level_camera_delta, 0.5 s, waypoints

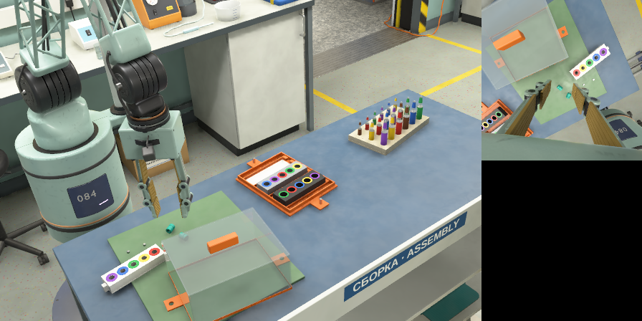R -241 775 971, 1 100 1, -99 1 12, 59. Base. Camera 930, -5 56 83, 100 9 0

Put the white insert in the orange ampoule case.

R420520450499569502500 B500500500
